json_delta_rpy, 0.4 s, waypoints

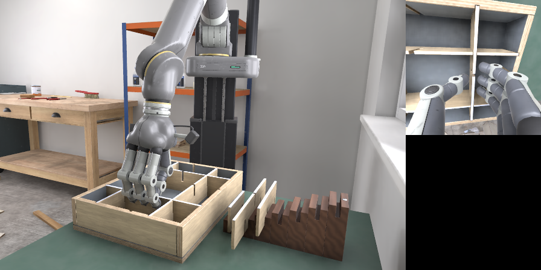R 725 -81 74, 13 -5 -99, 94 -32 14, 17, tips 0 -21 176, 30 19 178, 0 19 178, -30 19 178. Camera 1328 100 332, -98 -11 -19, -11 99 3

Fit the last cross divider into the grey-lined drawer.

{"arm": {"position": {"x": -0.6, "y": 14.7, "z": 56.0}, "rotation": {"roll": 0.5, "pitch": -0.2, "yaw": 5.9}, "grip": 0.12, "thumb": {"thumb_x": 0.0, "thumb_y": -0.7, "thumb_z": 0.0}, "index": {"index_x": 0.0, "index_y": 0.2, "index_z": 0.0}, "middle": {"middle_x": 0.0, "middle_y": 0.2, "middle_z": 0.0}, "ring": {"ring_x": 0.0, "ring_y": 0.2, "ring_z": 0.0}}}
